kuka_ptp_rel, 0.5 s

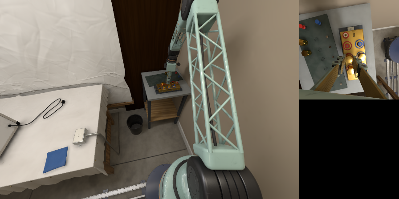R joints 12 57 86 0 37 -86, 902 -188 88, 0 0 -100, -96 29 0, 28. Torso joints 254. Camera 55 194 859, 63 -13 -77, -20 -98 0

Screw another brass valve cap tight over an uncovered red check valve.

PTP_REL {A1 -0.06, A2 0.00, A3 0.03, A4 -0.25, A5 -0.02, A6 43.62}
GRIP(18.6)
